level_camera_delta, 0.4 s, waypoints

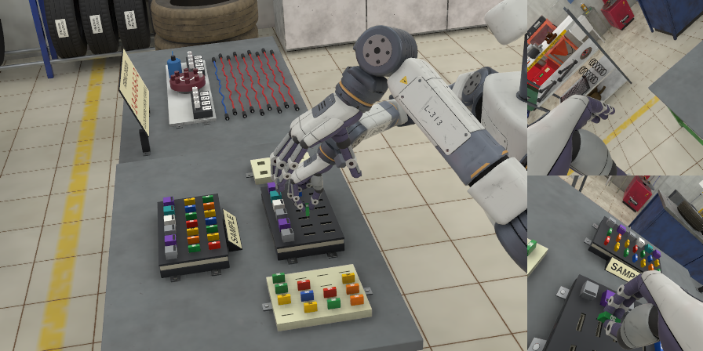R 28 960 1544, -1 100 0, -100 -1 6, 4, tips 15 37 124, 24 55 125, 6 56 125, -10 42 56, -22 42 51. L 38 557 985, 0 100 0, 100 0 3, 96, tips 15 12 123, 21 -106 124, 4 -106 125, -13 -107 122, -28 -104 102. Base. Camera 1922, -4 49 87, 100 8 0

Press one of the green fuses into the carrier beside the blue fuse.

R489501573501591500496t501514495i498491497m500493497r500500500l500500500 L500500500 B500500500
